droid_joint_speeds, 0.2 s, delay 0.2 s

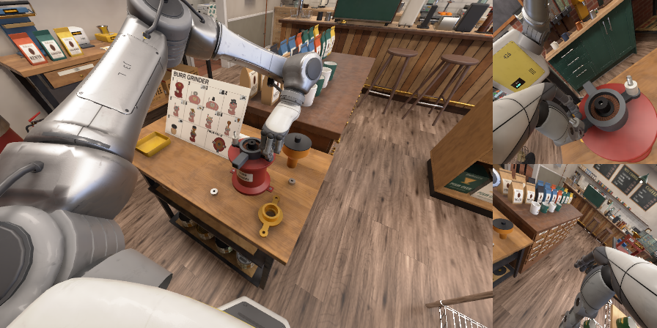R joints 16 106 31 109 -75 94 -150, 406 -389 444, 0 0 -100, 100 0 0, 104, tips 9 -10 133, 25 112 135, 7 113 135, -11 113 131. L joints 106 46 -112 81 -40 97 33, 534 140 183, 0 0 -100, 99 -14 0, 14, tips 16 -35 135, 26 -66 136, 7 -66 135, -11 -43 72. Torso joints 646. Base. Head 25 45. Camera 128 32 546, 64 30 -71, 42 -91 0

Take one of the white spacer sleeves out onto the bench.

[0.00, 0.00, 0.01, -0.01, 0.00, 0.01, 0.00, 0.00, 0.000, 0.000, 0.000, 0.000, 0.000, 0.000, 0.000, 0.000, 0.000, 0.000, 0.000, 0.000, 0.09, 0.00, -0.07, 0.01, 0.07, 0.00, -0.03, 1.00, 0.005, -0.031, -0.015, -0.004, 0.014, -0.005, 0.000, 0.018, -0.010, 0.000, 0.000, -0.006, -0.003, 0.000, 0.000, 0.00, 0.00, 0.00]
